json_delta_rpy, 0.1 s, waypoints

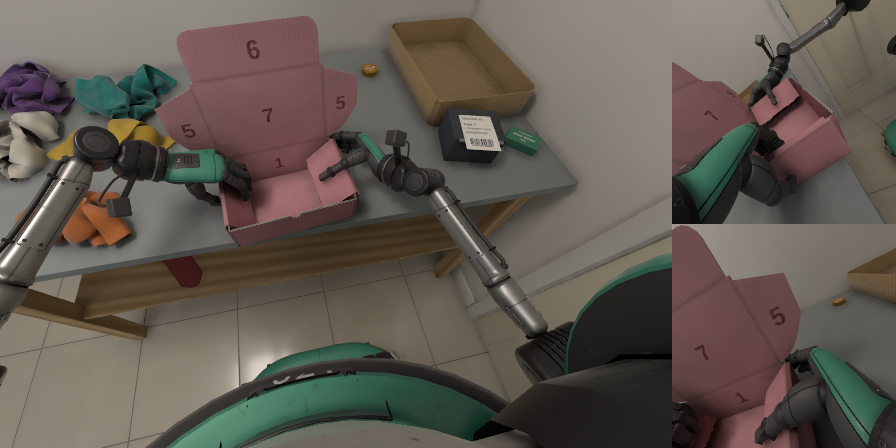R 542 -94 840, 26 86 -43, 96 -27 3, 96, tips 22 -9 123, 21 106 124, 4 106 125, -12 107 122, -28 104 102. L 484 118 820, 3 -24 -97, -11 97 -24, 30, tips 15 -27 123, 21 -71 125, 4 -72 124, -12 -80 122, -28 -71 109. Base. Camera 119 -14 1286, 49 -12 -86, -20 -98 2

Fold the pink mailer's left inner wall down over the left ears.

{"right": {"position": {"x": 0.2, "y": 0.1, "z": -6.6}, "rotation": {"roll": 0.4, "pitch": -0.4, "yaw": 0.4}, "thumb": {"thumb_x": -8.5, "thumb_y": 1.9, "thumb_z": 0.1}, "index": {"index_x": 0.0, "index_y": 0.0, "index_z": 1.0}, "middle": {"middle_x": 0.0, "middle_y": 0.2, "middle_z": 0.0}, "ring": {"ring_x": 0.1, "ring_y": 0.0, "ring_z": 0.0}, "little": {"little_x": -0.1, "little_y": 1.4, "little_z": -0.9}}, "left": {"position": {"x": -0.1, "y": 4.3, "z": -5.7}, "rotation": {"roll": -0.9, "pitch": 0.1, "yaw": -0.1}, "grip": 0.09, "thumb": {"thumb_x": 1.0, "thumb_y": -10.7, "thumb_z": -2.1}, "index": {"index_x": 0.2, "index_y": 10.1, "index_z": -2.1}, "middle": {"middle_x": 0.0, "middle_y": 4.8, "middle_z": -0.1}, "ring": {"ring_x": 0.0, "ring_y": 2.4, "ring_z": 0.0}, "little": {"little_x": 0.6, "little_y": 2.3, "little_z": 0.0}}, "base": {"forward": 0.0, "left": 0.2, "turn_left": 0.0}}
